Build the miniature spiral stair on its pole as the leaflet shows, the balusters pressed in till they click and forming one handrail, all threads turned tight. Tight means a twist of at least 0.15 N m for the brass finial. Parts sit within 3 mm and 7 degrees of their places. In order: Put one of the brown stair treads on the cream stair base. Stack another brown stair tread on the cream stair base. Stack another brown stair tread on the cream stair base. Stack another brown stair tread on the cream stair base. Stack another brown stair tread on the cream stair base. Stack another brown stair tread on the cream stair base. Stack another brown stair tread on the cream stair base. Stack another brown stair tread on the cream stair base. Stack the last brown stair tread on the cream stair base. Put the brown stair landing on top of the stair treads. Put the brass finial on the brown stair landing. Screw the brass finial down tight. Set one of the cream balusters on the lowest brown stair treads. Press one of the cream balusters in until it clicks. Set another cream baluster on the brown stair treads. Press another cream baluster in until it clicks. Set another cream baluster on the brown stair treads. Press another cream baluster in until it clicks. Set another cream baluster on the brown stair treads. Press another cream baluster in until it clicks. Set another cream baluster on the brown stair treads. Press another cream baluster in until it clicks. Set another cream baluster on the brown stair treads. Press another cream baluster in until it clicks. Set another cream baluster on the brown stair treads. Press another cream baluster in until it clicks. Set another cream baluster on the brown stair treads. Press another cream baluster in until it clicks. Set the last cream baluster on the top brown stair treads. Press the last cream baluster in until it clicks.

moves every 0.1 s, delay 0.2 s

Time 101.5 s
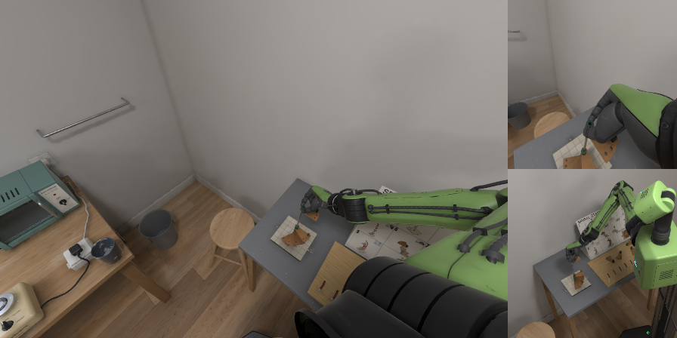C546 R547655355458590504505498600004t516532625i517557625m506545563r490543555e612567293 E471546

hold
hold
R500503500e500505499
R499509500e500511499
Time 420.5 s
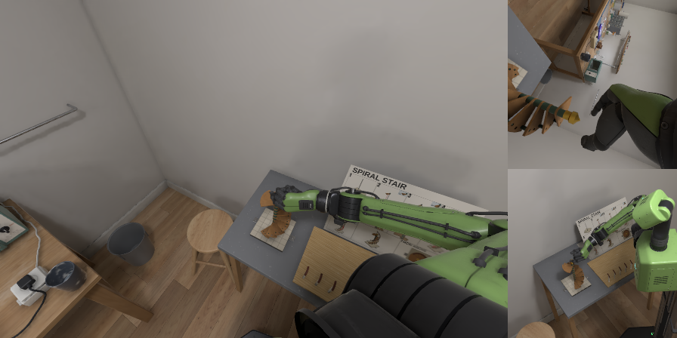C546 R524635358458535584411500455028t515517624i515576625m506543574r490541566e612581286 E471546

hold
hold
hold
R499500500
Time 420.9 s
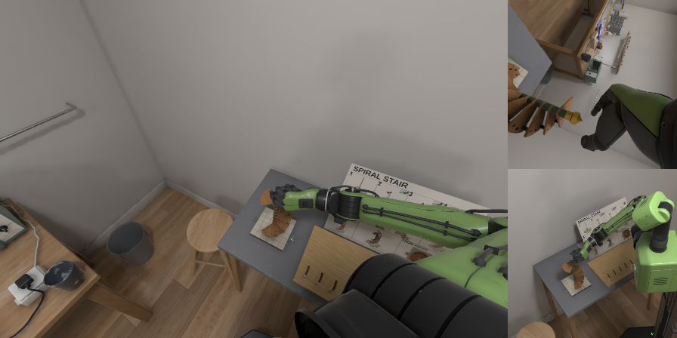C546 R524634358458535584411500455028t515517624i515576625m506543574r490541566e612581286 E471546

R498500499500501500500
hold
hold
hold
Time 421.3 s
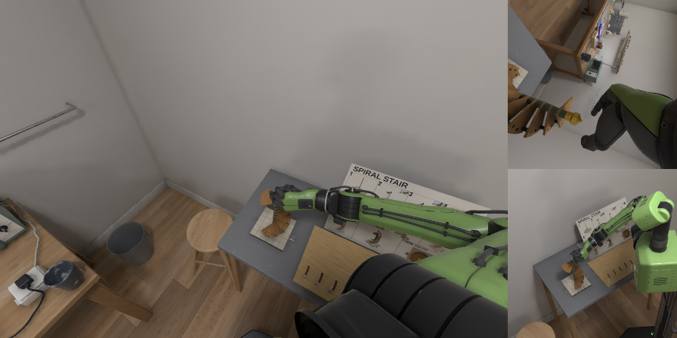C546 R523634358458535584410500456028t515517624i515576625m506543574r490541566e612581286 E471546

hold
R500502500
R500509500e500509500
R500516500e500517500
R500519500e500520500
